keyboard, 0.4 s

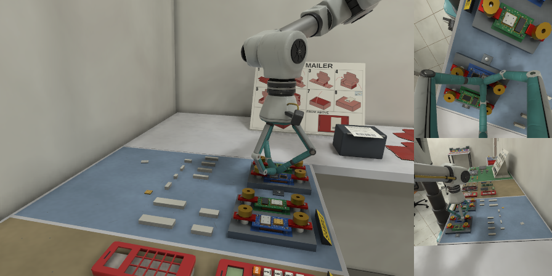R 164 287 591, 2 100 0, -94 2 35, 0, tips 0 -5 168, 7 4 168, -5 3 169. Base. Camera 298, 0 30 95, 100 -2 0

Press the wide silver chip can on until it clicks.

> a1 f15 thumb 0 2 -2 index -1 -1 -1 middle 3 -1 -3
